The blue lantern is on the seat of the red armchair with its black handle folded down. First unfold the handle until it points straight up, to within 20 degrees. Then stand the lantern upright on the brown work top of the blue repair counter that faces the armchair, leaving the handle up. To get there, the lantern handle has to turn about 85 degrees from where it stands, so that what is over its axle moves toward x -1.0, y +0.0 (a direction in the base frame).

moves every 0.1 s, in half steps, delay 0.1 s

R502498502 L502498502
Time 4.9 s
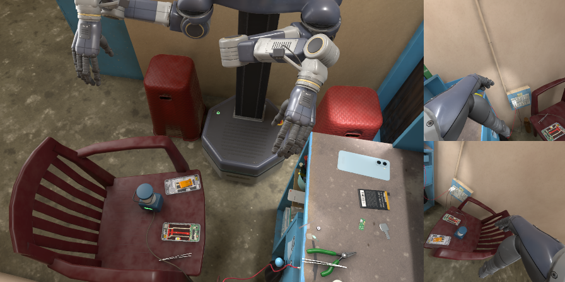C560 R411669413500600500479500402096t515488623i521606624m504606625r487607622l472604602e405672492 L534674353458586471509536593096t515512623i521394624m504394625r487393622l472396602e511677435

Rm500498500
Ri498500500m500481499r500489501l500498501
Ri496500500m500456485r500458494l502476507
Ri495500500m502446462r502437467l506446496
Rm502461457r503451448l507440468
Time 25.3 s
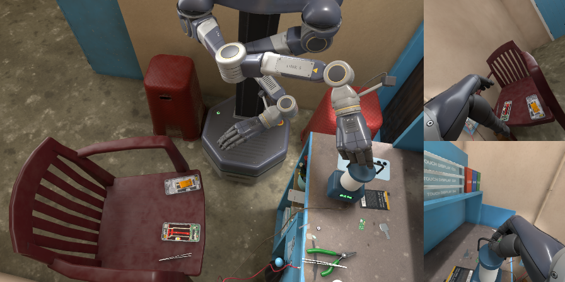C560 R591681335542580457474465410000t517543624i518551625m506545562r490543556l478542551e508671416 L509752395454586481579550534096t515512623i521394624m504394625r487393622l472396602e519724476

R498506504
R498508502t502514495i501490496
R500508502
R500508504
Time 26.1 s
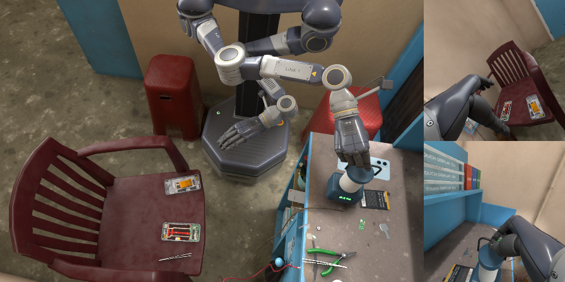C560 R591684335542580457474465410000t517544624i517552625m506545562r490543556l478542551e507672415 L509752395454586481579550534096t515512623i521394624m504394625r487393622l472396602e519724476

hold
hold
hold
hold
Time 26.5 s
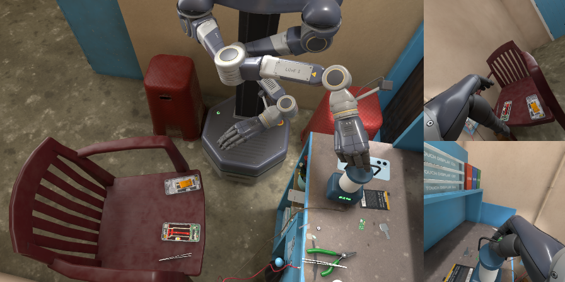C560 R591685335542580457474465410000t516543624i516552625m506545562r490543556l478542551e508673415 L509752395454586481579550534096t515512623i521394624m504394625r487393622l472396602e519724476

Rt501509497i502489496m500500502r500499502l500499501
R498498504t500502500i501497499m500499504r500496504l500500503
Rt500495501i500503500m500498505r500498506l500499504
R498496504t500490500i499509500m500499507r500499504
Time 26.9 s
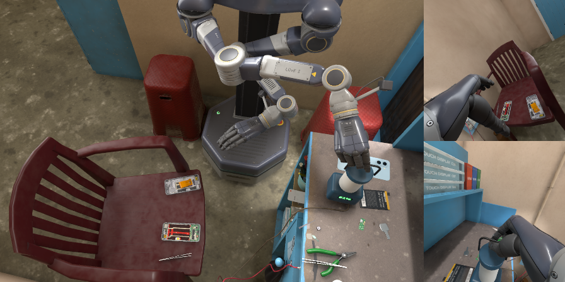C560 R591685335542580457474465410000t515542624i517553626m506544564r490542558l478541552e507673415 L509752395454586481579550534096t515512623i521394624m504394625r487393622l472396602e519724476

Rt499482500i498517500m500500506r500500502l501498504
R498496504t500477500i499523500m500500504r500500502
R496496504t500482500m500500502r500500502l501499503
R496492504m500500502r500500502
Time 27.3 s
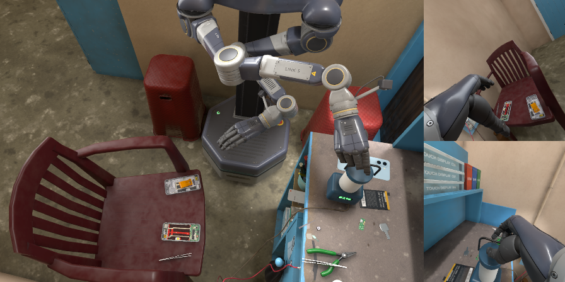C560 R591684335542580457474465410017t515525625i515570626m506543572r490540562l478539557e507673415 L509752395454586481579550534096t515512623i521394624m504394625r487393622l472396602e519724476

R492486508r500500502l500500502
R488478514t500498500r500500502
R481466522r500500502
R475456529
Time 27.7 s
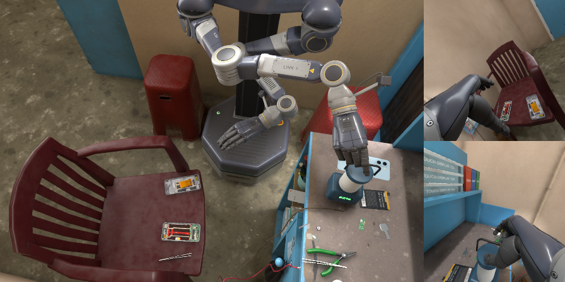C560 R589682336542580457474465410031t515515625i515579625m506543574r490540565l478539560e505671414 L509752395453586481579550534096t515512623i521394624m504394625r487393622l472396602e519724476

R465450537e458470493
R459450545
R455456553
R452464557
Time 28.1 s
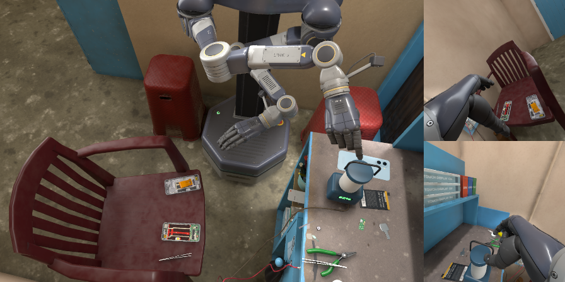C560 R582672344542580457474465410032t515514625i515579625m506543574r490540566l478539560e496666413 L509753395454586481579550534096t515512623i521394624m504394625r487393622l472396602e519724476

R454470557
R457474555e454480499
R465480545
R475486533
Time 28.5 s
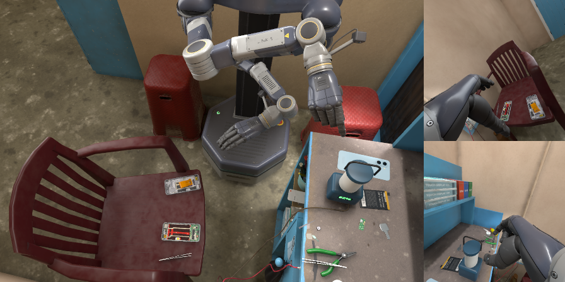C560 R572665356542580457474465410032t515514625i515579625m506543574r490540566l478539560e485662412 L509752395453586481579550534096t515512623i521394624m504394625r487393622l472396602e519724476

R488494518
hold
hold
hold
